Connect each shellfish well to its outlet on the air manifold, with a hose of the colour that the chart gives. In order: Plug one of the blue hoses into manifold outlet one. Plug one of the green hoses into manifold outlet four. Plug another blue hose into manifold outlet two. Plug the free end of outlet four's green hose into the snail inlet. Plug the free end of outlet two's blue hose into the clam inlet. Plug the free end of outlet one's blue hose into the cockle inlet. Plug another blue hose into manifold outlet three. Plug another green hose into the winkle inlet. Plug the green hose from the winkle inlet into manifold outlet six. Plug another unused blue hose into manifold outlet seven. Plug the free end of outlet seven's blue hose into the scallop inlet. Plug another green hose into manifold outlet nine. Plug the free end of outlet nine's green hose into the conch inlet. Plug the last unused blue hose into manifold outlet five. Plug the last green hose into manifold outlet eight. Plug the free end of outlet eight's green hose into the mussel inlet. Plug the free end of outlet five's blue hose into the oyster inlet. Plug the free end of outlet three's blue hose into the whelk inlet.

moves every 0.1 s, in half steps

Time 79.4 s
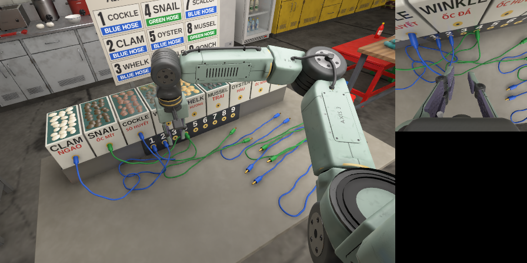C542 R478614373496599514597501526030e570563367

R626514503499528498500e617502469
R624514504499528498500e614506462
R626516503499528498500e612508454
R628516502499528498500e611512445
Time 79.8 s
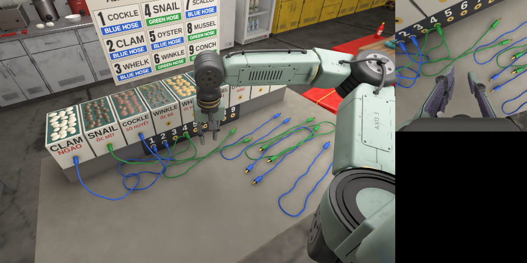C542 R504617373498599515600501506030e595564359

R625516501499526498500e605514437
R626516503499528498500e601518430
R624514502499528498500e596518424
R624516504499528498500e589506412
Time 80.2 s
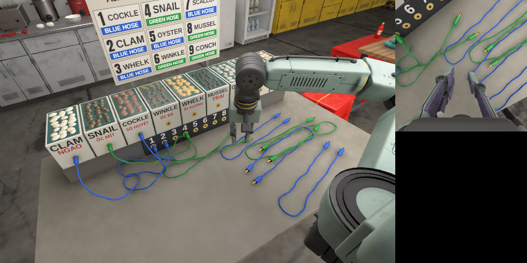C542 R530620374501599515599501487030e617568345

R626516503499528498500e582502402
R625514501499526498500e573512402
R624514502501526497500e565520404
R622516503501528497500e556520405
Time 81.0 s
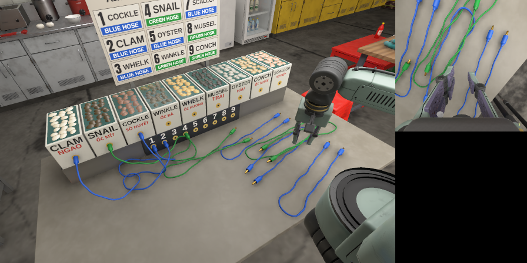C542 R582626376508599514586500450030e642576305

R621514501502526499500e517520425
R616514502501526497500e512516437
R606516503501524497500e509520452
R592522503501520497500e509550470
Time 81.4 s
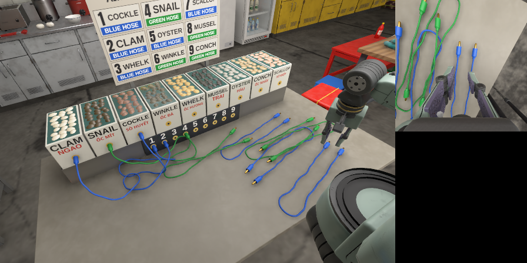C542 R607629376510599512576500435030e645581291

R573528502501516497500e509578484
R547536502499510498500e507582496
R519532501499504498500
R503520501e500538504
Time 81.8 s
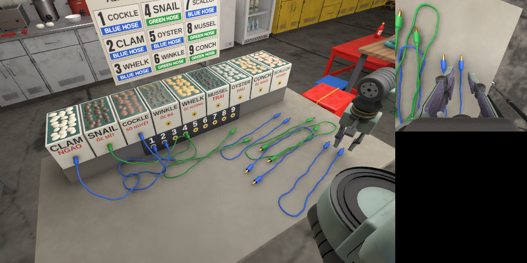C542 R618636376512599511570500429030e646595289

R498504501e501520502
Re499506503
hold
hold
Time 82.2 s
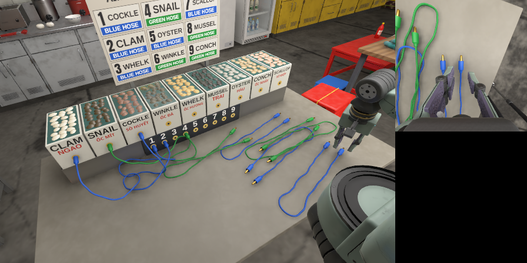C542 R618636377512599511570500429030e646597289

R500514500502502499500
R501528502502504499500e497532499
R501538502e497544499
R501538502500502500500e496548500
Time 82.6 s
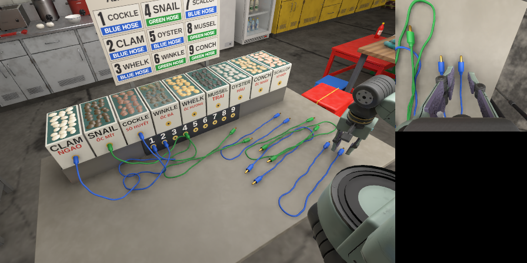C542 R618641377513598512569500428030e646602289

R500534500
R498528501
R500516500
R500506500
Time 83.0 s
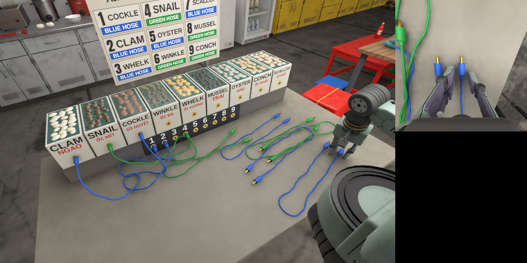C542 R618647377513598512569500427030e645607289

R500502500502500499471
hold
R500502500500500500500
hold
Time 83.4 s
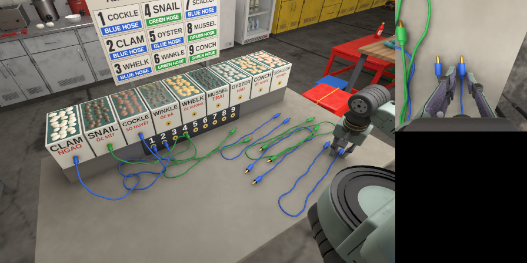C542 R617647377513598513569500427019e645608289

hold
hold
hold
hold
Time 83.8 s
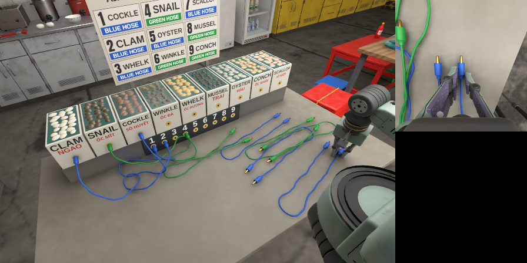C542 R617647377513598512569500427014e645608289

R500498500
R502486499
R500472500e504470500
R500456500e505454502
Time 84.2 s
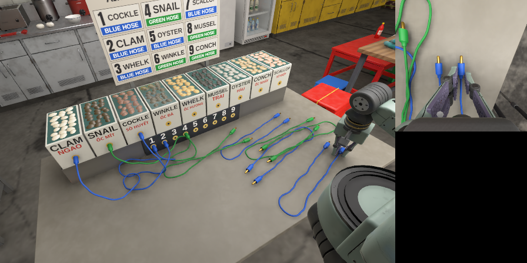C542 R618644377513598512569500427014e646605289

R500450500e505444502
R500458500e504450498
R500468500e502458499
R500482500e501476497
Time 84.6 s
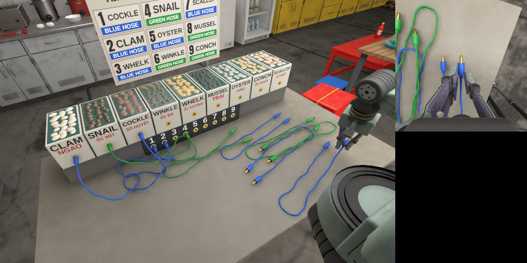C542 R618635377513598512569500427014e646595289

hold
hold
hold
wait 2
R502504499
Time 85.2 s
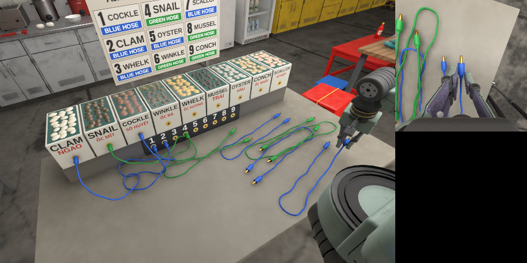C542 R618635377513598512569500427014e646594289

hold
hold
hold
R491484500500498500500e500470500
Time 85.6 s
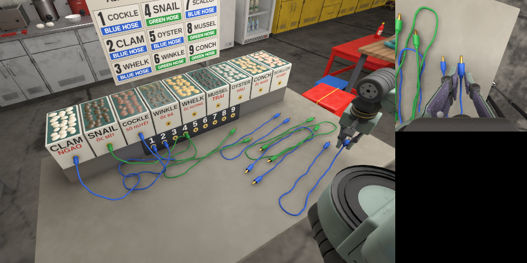C542 R618635377513598512569500427014e646594289

R479464502500494500500e499444503
R458442502500488500500e497440515
R440430502500482500500e494450528
R425422504500478500500e488428529
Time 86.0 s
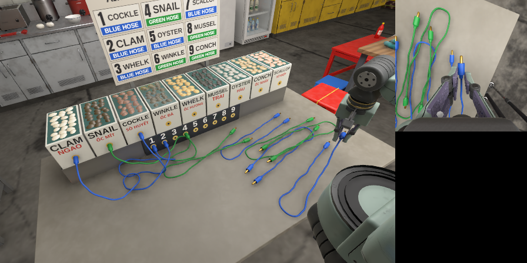C542 R610625377512598514574500433014e646583292

R414416505500476500500e482416534
R404424503500474500500e481432544
R396438505500470500500e479456559
R387458506500466500500e478468569
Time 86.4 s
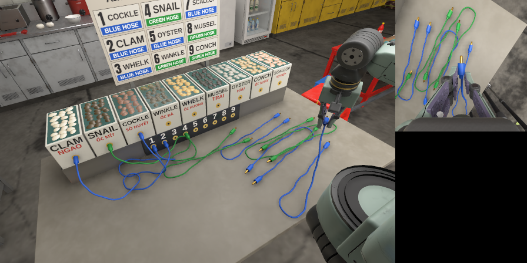C542 R590609378510598516585500448014e642568301

R378476506500464500500e472474576
R374490506501464502500e468480580
R374498506501464502500e463482583
R378502506501466502500e456484584
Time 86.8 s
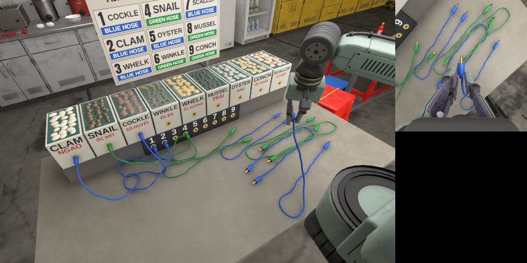C542 R564605379506598518596500472014e634563318

R378502506501466502500e450498593
R374500506501464502500e442504599
R376500505501464502500e433498592
R378502506503464501500e428490581
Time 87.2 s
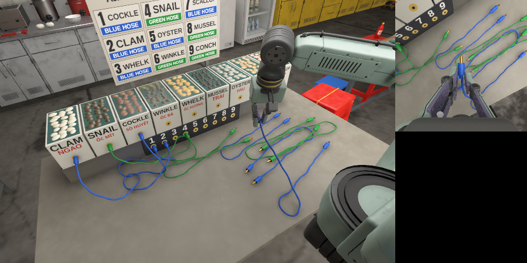C542 R538606379501598519600500497014e621562338

R378506506503464501500e423492577
R381518507501466502500e420500572
R381534507501466502500e419508568
R394556504503470501500e425518560
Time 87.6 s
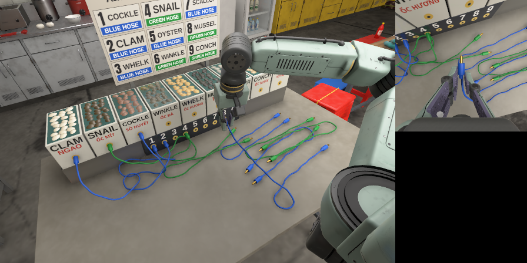C542 R513610380496598520597499522014e604561353

R404572503504472503500
R412582506502476504500
R420580507501478502500
R429570511501482502500e441532534
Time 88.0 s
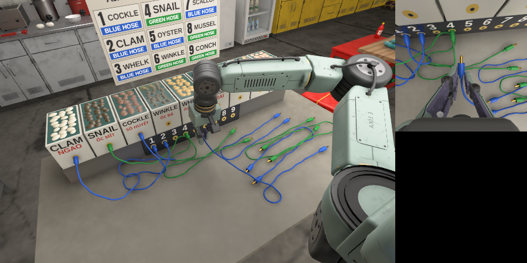C542 R494625381492598519592500540014e589568364

R434562512501486502500
R440554519501492502500
R444548523
R455536522501498502500
